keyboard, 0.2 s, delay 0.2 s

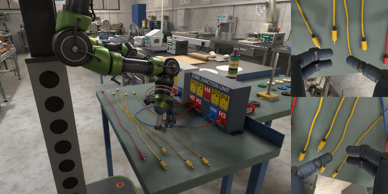R 79 408 668, 17 99 -1, 51 -8 86, 24, tips 0 -21 130, 12 20 130, -12 20 131. L -154 408 1235, 7 98 16, -100 7 -1, 24, tips 0 21 130, 12 -20 131, -12 -20 131. Base. Camera 1280, 0 37 93, 100 1 0

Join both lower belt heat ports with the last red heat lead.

R> a23 f8 s12 k1 e7 L> a31 f8 w7 q6
